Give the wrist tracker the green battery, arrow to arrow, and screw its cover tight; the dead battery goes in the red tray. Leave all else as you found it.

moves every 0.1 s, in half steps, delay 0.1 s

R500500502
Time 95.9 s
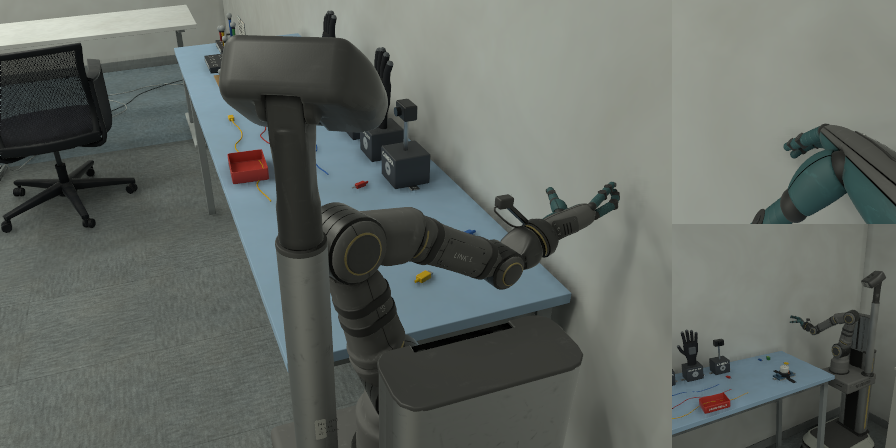C531 R598631490539490591588477460081t513490603i518589604m503590605e497609423

R500494502
R500482502e500482500
R500462502e498464500
R500446502e498450499
R500438502e495448497
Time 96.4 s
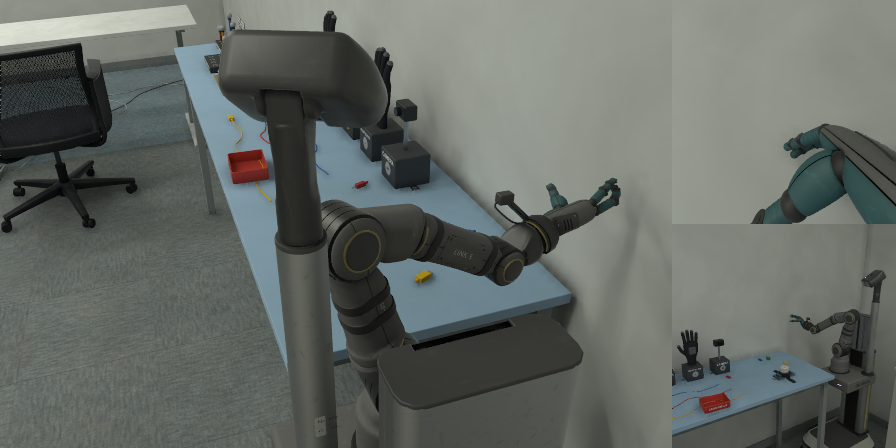C531 R598627490539490591588477460081t513490603i518589604m503590605e497605422

R500440502e495448497
R500444502e498448499
R500448502e500448500
R500456502e504446501
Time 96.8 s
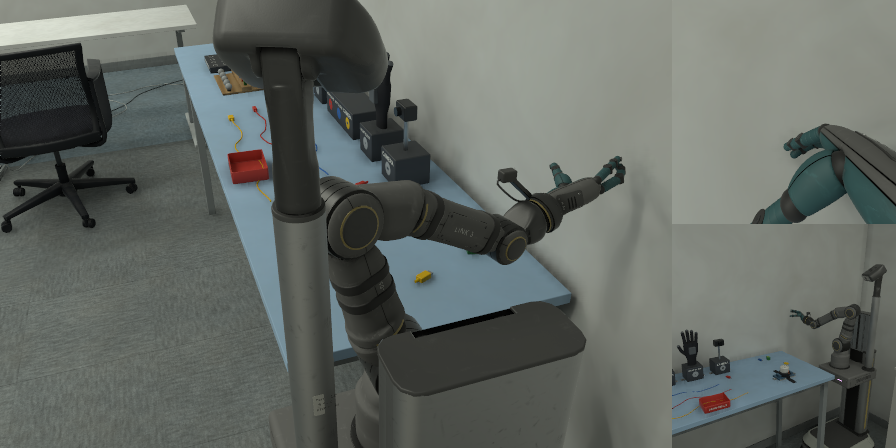C531 R598617490539490591588477460081t513490603i518589604m503590605e496596422

R500470502e507454502
hold
hold
hold
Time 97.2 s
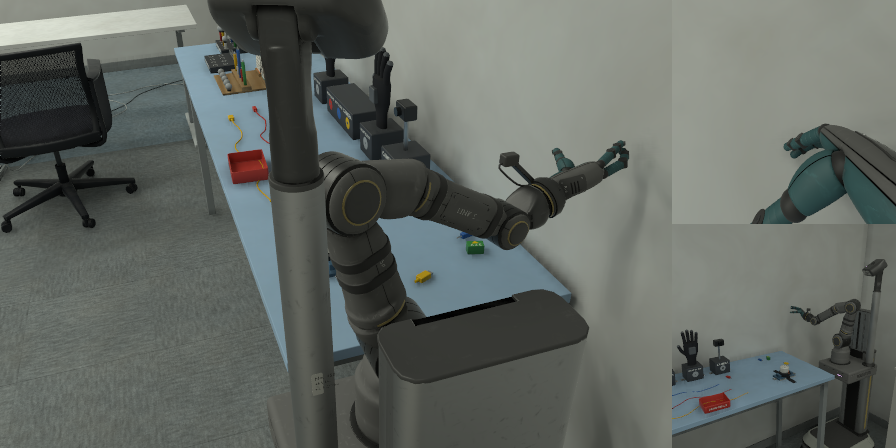C531 R598612490539490591588477460081t513490603i518589604m503590605e497590423

hold
B500501500
B500507500
B500518500
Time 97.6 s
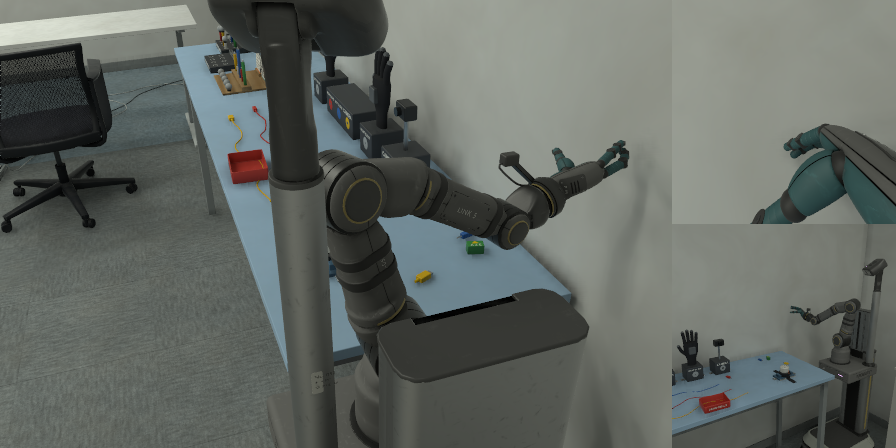C531 R598612489539490591588477460081t513490603i518589604m503590605e496590422

B500530500
B500540500
B500549500
B500556499
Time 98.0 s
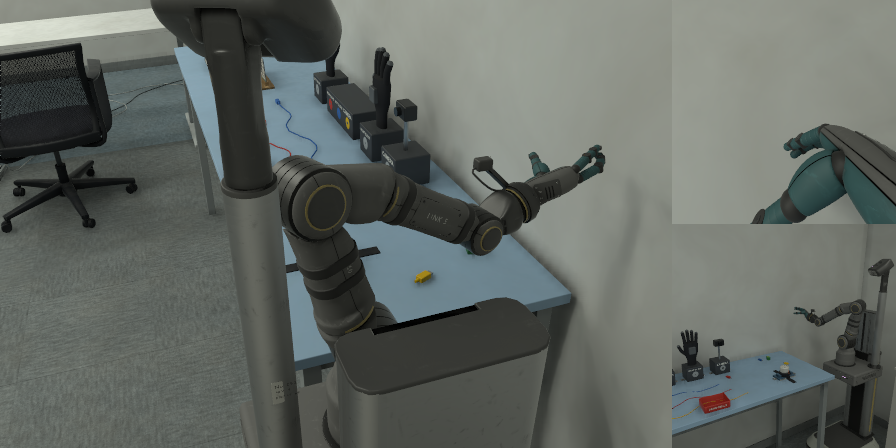C531 R582612485539490591588477460081t513490603i518589604m503590605e481590417

B500562499
B500565500
B500567500
B500566499
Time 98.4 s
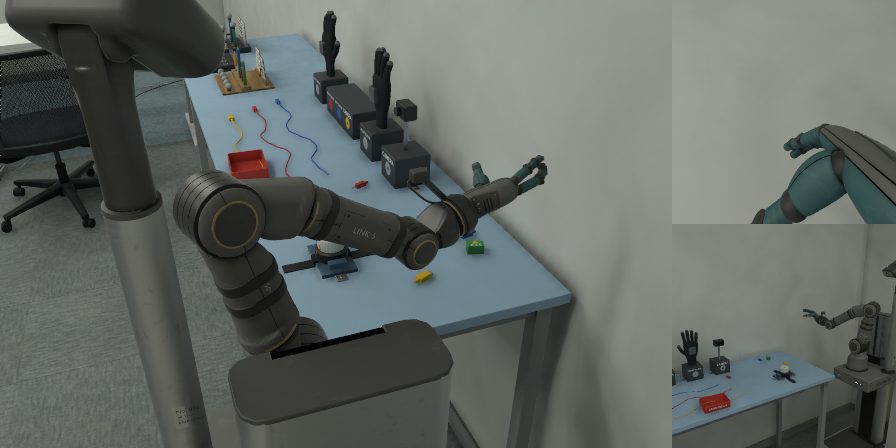C531 R556612476539490591588477459081t513490603i518589604m503590605e454590409

B500564499
B500559500
B500553500
B500545500
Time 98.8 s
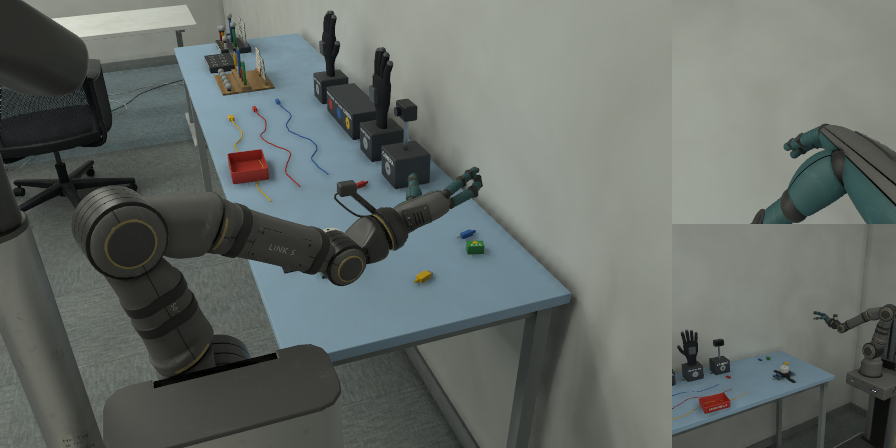C531 R531612469539490591588477459081t513490603i518589604m503590605e430590402

R503502503 B500535500
B500524500
B500513499
hold
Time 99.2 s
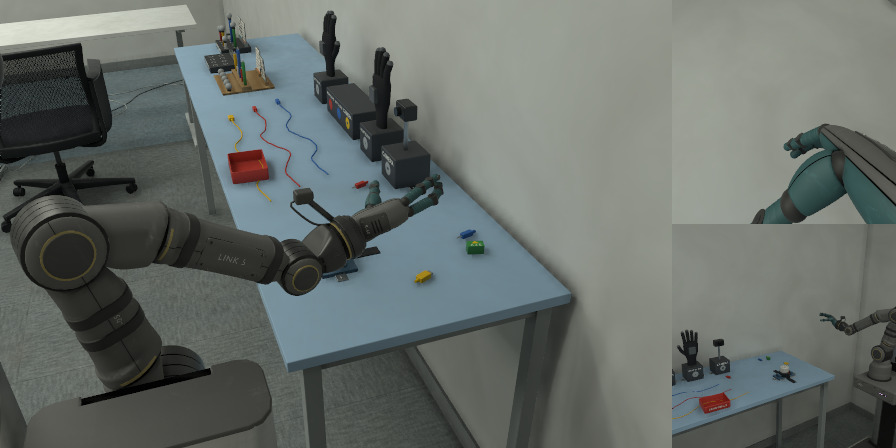C531 R520612465539490591588477459081t513490603i518589604m503590605e419590399

hold
hold
hold
hold
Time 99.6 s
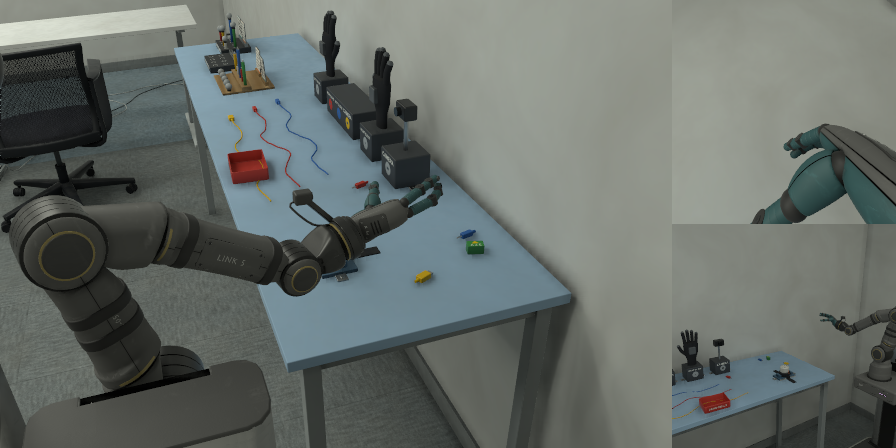C531 R520612465540490591588477459081t513490603i518589604m503590605e419590399

hold
E502500
E517504
E545510
E580517
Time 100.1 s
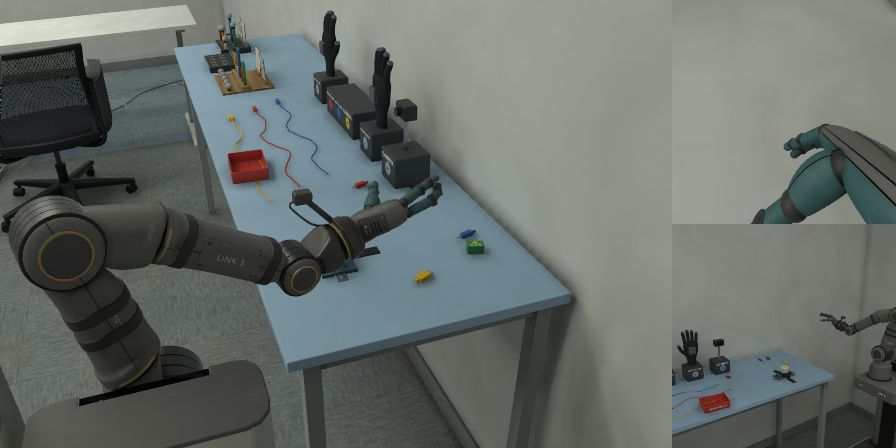C531 R520612465540490591588477459081t513490603i518589604m503590605e419590399

E610523
E629527
E634528
E624526
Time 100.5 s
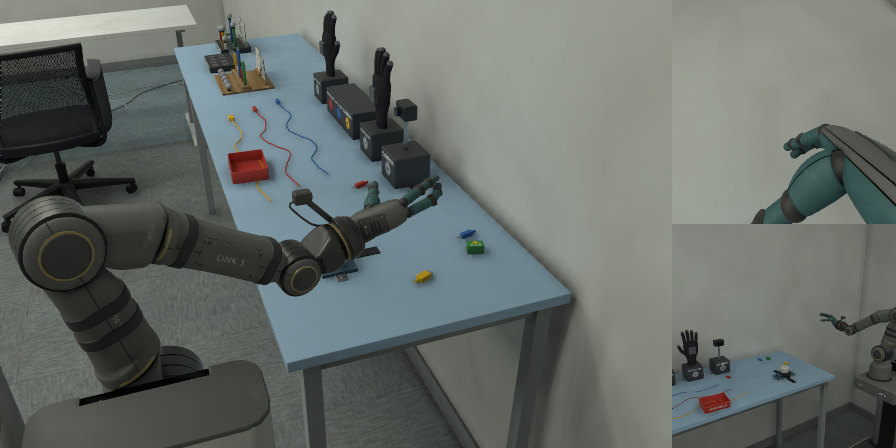C531 R520612465540490591588477459081t513490603i518589604m503590605e419590399

E600521
E564513
hold
hold
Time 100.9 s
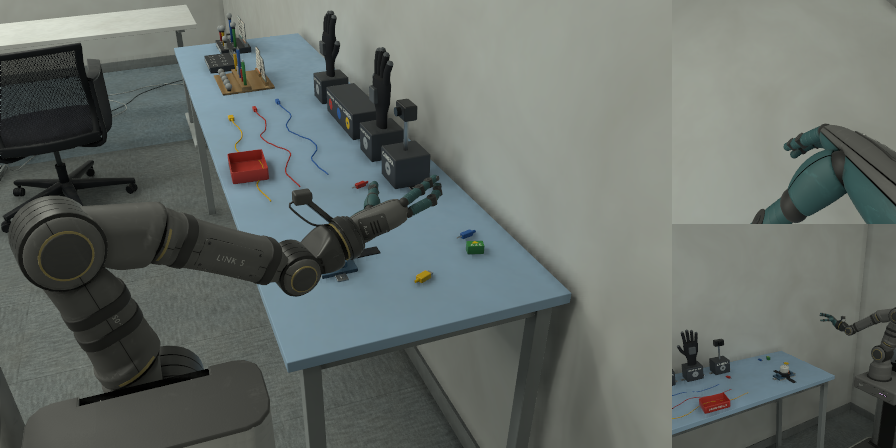C531 R520612465540490591588477459081t513490603i518589604m503590605e419590399

hold
hold
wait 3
B501501497
B502503492
